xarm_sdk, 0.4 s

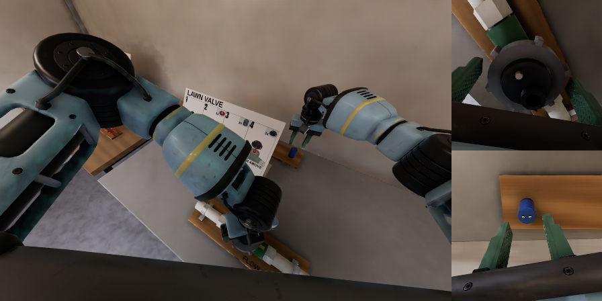R 657 -258 100, 0 0 -100, 30 95 -1, 40. L 298 -41 84, 0 0 -100, 30 -95 0, 107. Base. Head 5 48. Camera 182 7 552, 67 6 -74, 9 -100 0
right.set_servo_cartesian([656.8, -257.7, 99.9, -179.7, -0.1, 162.6])
right.set_gripper_position(309)
left.set_servo_cartesian([298.3, -40.9, 84.1, 179.8, -0.2, 17.4])
left.set_gripper_position(828)
base.move(0.0, 0.0, 0.0)
head.move(4.9, 48.1)

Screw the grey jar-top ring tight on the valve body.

right.set_servo_cartesian([656.6, -257.7, 100.1, -179.7, -0.1, 162.6])
left.set_servo_cartesian([298.3, -40.7, 84.0, 179.8, -0.2, 17.4])
left.set_gripper_position(456)
base.move(-0.1, -0.1, 0.0)
head.move(5.1, 48.2)
